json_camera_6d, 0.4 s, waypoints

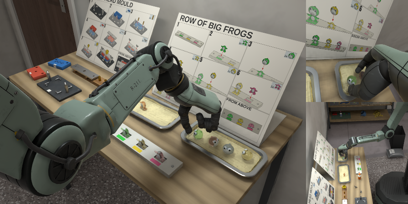R 132 74 770, 3 82 57, 100 -5 2, 22, tips 20 27 148, 20 86 150, 8 52 89, -13 49 80. Camera 551, -3 -82 -57
{"arm": {"position": [0.132, 0.074, 0.770], "rotation": [-0.042, -0.572, 0.819, 0.999, -0.048, 0.018], "gripper": 0.022, "thumb": [0.020, 0.027, 0.148], "index": [0.020, 0.086, 0.150], "middle": [0.008, 0.052, 0.089], "ring": [-0.013, 0.049, 0.080]}}

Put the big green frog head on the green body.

{"arm": {"position": [0.133, 0.089, 0.781], "rotation": [-0.052, -0.580, 0.813, 0.998, -0.054, 0.026], "gripper": 0.023, "thumb": [0.020, 0.027, 0.148], "index": [0.020, 0.086, 0.150], "middle": [0.008, 0.053, 0.090], "ring": [-0.013, 0.049, 0.079]}}
